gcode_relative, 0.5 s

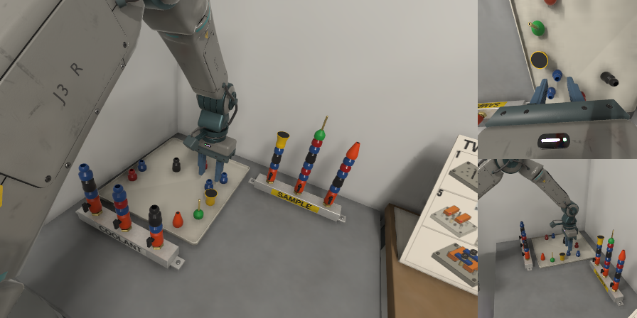R 636 8 881, 0 -1 -100, 16 99 -1, 38. Base. Camera 133 -151 1335, 79 14 -60, 27 -95 14

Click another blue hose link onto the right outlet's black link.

G91 G1 X0.4 Y-0.1 Z-10.4
